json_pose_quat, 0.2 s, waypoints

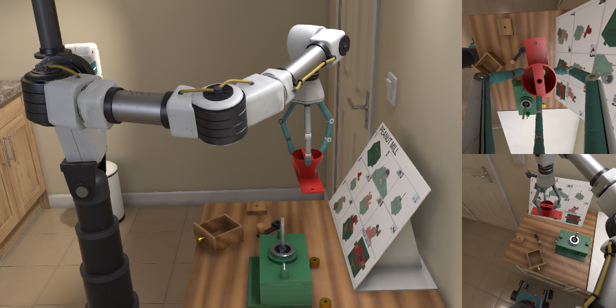R 596 -39 253, 0 0 -100, 81 -58 0, 72, tips 0 -41 199, 37 22 199, -37 22 199. Camera 430 -1231 779, -2 92 -40, 100 0 -6
{"arm": {"position": [0.596, -0.039, 0.253], "rotation": [0.001, -0.890, -0.457, -0.002], "gripper": 0.072, "thumb": [0.000, -0.041, 0.199], "index": [0.037, 0.022, 0.199], "middle": [-0.037, 0.022, 0.199]}}

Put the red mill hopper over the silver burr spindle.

{"arm": {"position": [0.572, -0.096, 0.263], "rotation": [0.001, -0.893, -0.449, 0.002], "gripper": 0.058, "thumb": [0.000, -0.022, 0.195], "index": [0.013, 0.007, 0.193], "middle": [-0.012, 0.007, 0.194]}}
